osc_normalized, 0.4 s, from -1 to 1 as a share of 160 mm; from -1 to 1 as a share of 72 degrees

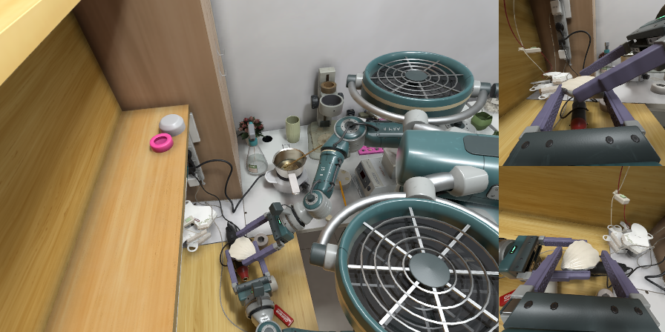R 484 118 120, 76 44 -47, 50 -86 0, 77. L 492 119 100, 56 -83 0, -83 -56 0, 67. Camera 250 494 852, 30 -64 -70, -94 -31 -12

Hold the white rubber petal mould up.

[-0.003, 0.000, 0.000, 0.000, 0.000, 0.002, -0.82, 0.000, 0.000, 0.000, 0.000, 0.000, 0.000, -0.25]
